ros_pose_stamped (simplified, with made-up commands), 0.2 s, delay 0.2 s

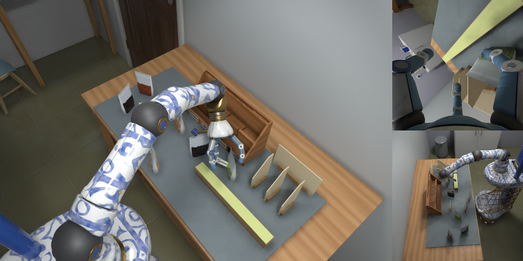R 570 4 165, -35 -59 -73, 90 1 -44, 102, tips 0 -59 147, 51 30 147, -52 30 147. Base. Camera 117 -352 1078, 41 45 -79, 74 -67 0
pose: {position: {x: 0.5704, y: 0.0041, z: 0.1647}, orientation: {x: 0.603, y: 0.707, z: -0.363, w: 0.062}}
gripper: {position: 0.1023}
thumb: {thumb_x: 0.0000, thumb_y: -0.0588, thumb_z: 0.1465}
index: {index_x: 0.0511, index_y: 0.0297, index_z: 0.1467}
middle: {middle_x: -0.0516, middle_y: 0.0296, middle_z: 0.1468}
base: {forward: 0.0000, left: 0.0000, turn_left: 0.000}

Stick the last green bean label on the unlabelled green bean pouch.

pose: {position: {x: 0.5844, y: 0.0025, z: 0.1477}, orientation: {x: 0.603, y: 0.707, z: -0.363, w: 0.062}}
gripper: {position: 0.1018}
thumb: {thumb_x: 0.0000, thumb_y: -0.0588, thumb_z: 0.1462}
index: {index_x: 0.0515, index_y: 0.0297, index_z: 0.1468}
middle: {middle_x: -0.0514, middle_y: 0.0301, middle_z: 0.1468}
base: {forward: 0.0000, left: -0.0001, turn_left: 0.000}
